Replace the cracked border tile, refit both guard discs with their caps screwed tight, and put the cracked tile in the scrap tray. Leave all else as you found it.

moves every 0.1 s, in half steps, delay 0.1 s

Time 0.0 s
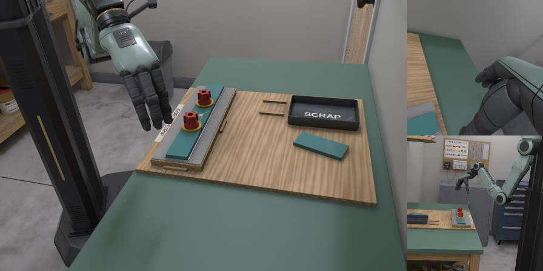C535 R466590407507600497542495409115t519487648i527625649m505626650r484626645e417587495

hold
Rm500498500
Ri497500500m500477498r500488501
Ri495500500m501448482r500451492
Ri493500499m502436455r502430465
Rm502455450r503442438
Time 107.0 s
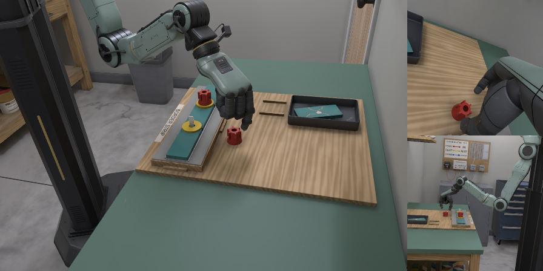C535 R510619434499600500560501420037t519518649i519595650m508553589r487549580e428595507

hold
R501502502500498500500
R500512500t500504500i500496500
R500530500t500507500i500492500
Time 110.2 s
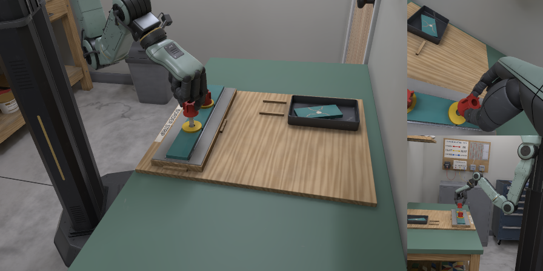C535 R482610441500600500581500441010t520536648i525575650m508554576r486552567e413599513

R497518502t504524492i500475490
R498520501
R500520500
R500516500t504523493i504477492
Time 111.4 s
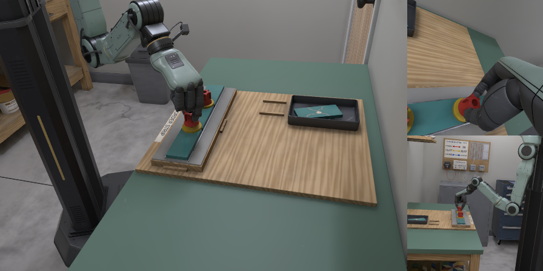C535 R482617441501600498553498415010t521536648i521576650m508554576r486552567e409600521

Rt502522493i504475491
hold
hold
R500496500503500501500t501512497i502487496
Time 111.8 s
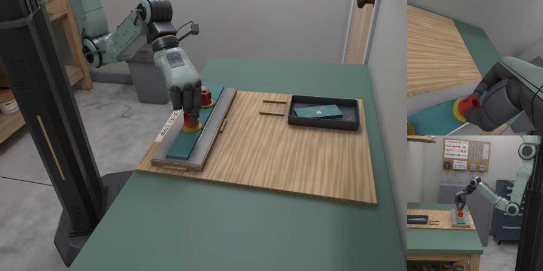C535 R482617441500600497540497408010t521536648i521576650m508554576r486552567e410600521

R502494499506500501500t500499500i500499500
R500494500504500499500i500501500
R496494501
R492494506t501500500i500501500
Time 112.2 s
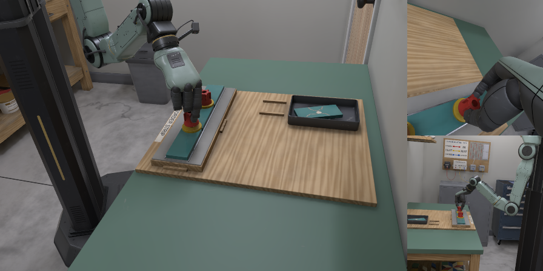C535 R482617441500600500540500408013t520534648i520578650m508554576r486552567e411600520

R485494510
R477496508500496500500t500495500i499503499m500500501r500500501
R468498507500492500500t499492500i499505498m500499506r500498505
R464498515500490500500i499504498m500498509r500497508
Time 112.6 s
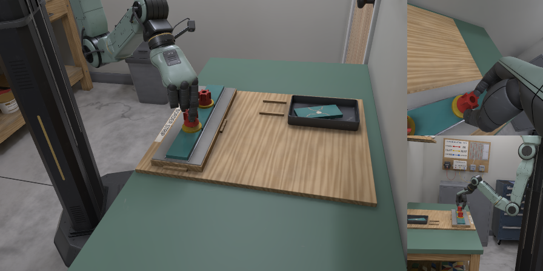C535 R480616442500600500541500409017t521533648i520584651m508554576r486552568e409600521

R467500522501488502500m500498509r500497508
R480502531501488502500m499500507r500499506
R493502536500490500500i500497500r500500504
R507502536500490500500m500501503
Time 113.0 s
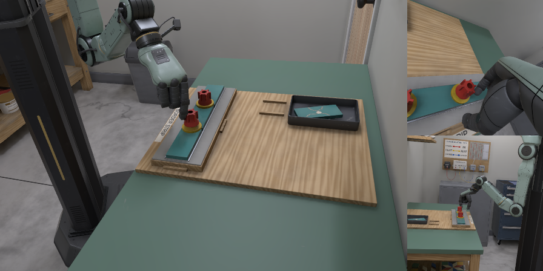C535 R473616447500600500549500413026t520526648i519591649m508552587r487548577e404601526

R522502533500488500500i501495500
R537502519500488500500i500497500r500500501
R541502504503488501500
R537502487503488501500i500500501
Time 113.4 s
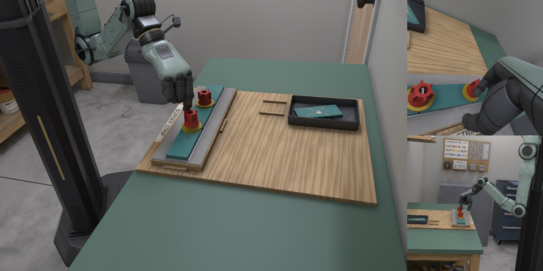C535 R477616453500600499556499417024t520526648i520585649m508553589r487548579e402601528

R529502475500488500500
R515502466500490500500i500502501
R500502461502490499500i499504500
R485500460500490500500i499504500
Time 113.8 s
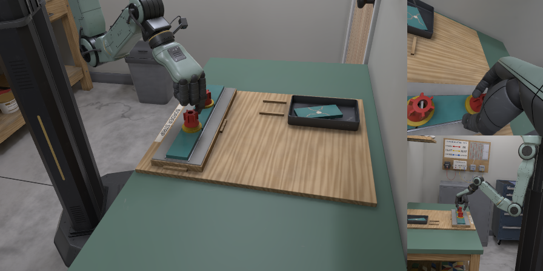C535 R483616449499600500563500422023t520526648i520583650m508553589r487548580e408601522

R471500464500490500500i499504500
R460500476499490498500i499501500
R456500491499490498500
R461500510500490500500i499499500
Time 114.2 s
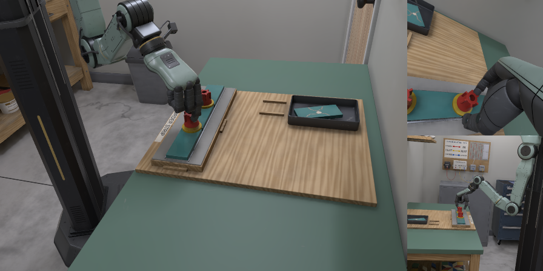C535 R478616441500600500569500428026t520526648i520589650m508553589r487548580e408600520

R468502521500490500500i499498500
R480502531500490500500i500497500
R493500536501490502500i500496500
R510502537501490502500i500495499
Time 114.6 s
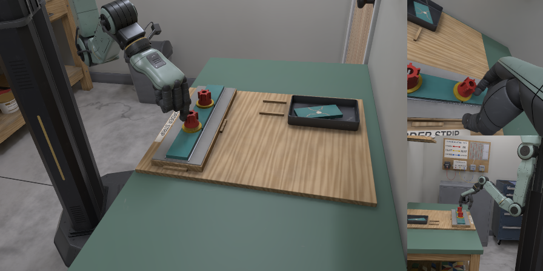C535 R471616445501600500575499433027t520526648i519590650m508553589r487548580e404601525

R526502531500488500500i500496499
R534502518500488500500
R538502503501490502500
R534502487501490502500i499501500
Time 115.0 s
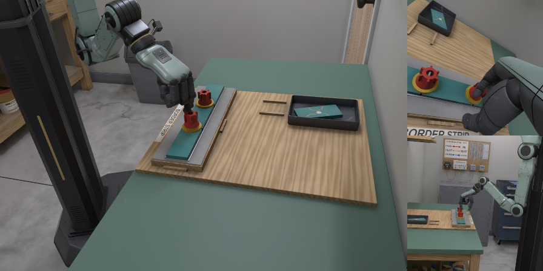C535 R475617451500600500580500440023t520526648i520584649m508553589r487548580e403601526

R527500472500488500500i499503501
R516502463502488499500i499504501
R501502456500490500500i499506501
R484502455499490498500i499505500
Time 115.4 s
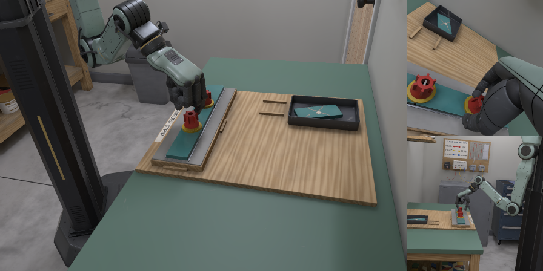C535 R481617447500600501585501447023t520526648i520583650m508553589r487548580e409600519

R472500461499490498500
R463500477500492500500i499501500
R459500494500490500500
R462500509500490500500i499498500
